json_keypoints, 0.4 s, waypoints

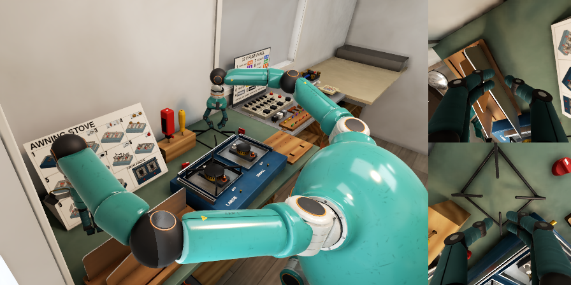R 646 -261 103, 1 -1 -100, -77 -64 0, 23, tips 0 -20 145, 12 19 147, -12 19 147. L 560 444 152, -6 -2 -100, 82 -57 -4, 16, tips 0 17 145, 12 -16 146, -12 -16 147. Base. Camera 47 699 752, 44 -71 -55, -83 -56 5
{"right": {"points": [645.1, -260.6, 223.4, 662.7, -247.9, 103.5, 629.9, -275.0, 103.4], "thumb": [0.0, -20.4, 145.2], "index": [11.5, 19.3, 146.8], "middle": [-11.5, 19.4, 146.8]}, "left": {"points": [566.9, 446.9, 272.2, 574.4, 434.0, 151.7, 544.7, 454.5, 153.1], "thumb": [0.0, 17.0, 145.3], "index": [11.5, -16.1, 146.3], "middle": [-11.5, -16.2, 146.9]}, "base": [0.0, 0.0, 0.000]}

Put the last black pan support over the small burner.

{"right": {"points": [633.9, -246.4, 174.1, 651.4, -233.1, 54.2, 618.3, -260.4, 54.0], "thumb": [0.0, -21.0, 145.2], "index": [11.5, 19.8, 146.1], "middle": [-11.5, 19.7, 146.1]}, "left": {"points": [566.9, 446.5, 272.2, 574.4, 433.6, 151.8, 544.7, 454.2, 153.1], "thumb": [0.0, 16.4, 145.6], "index": [11.5, -15.6, 146.4], "middle": [-11.5, -16.1, 146.9]}}
